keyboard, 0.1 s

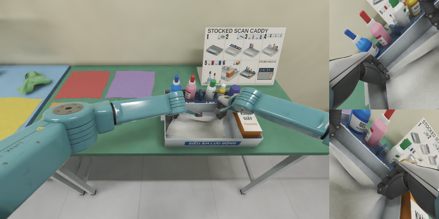R 251 542 444, 0 100 0, 0 0 100, 0, tips 14 33 124, 21 44 124, 8 50 125. L 47 542 434, 0 100 0, -1 0 -100, 0, tips 17 -45 123, 20 -60 124, 2 -48 124. Base. Head 0 49. Camera 577, 0 75 66, 100 0 0

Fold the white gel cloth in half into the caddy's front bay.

L> f1
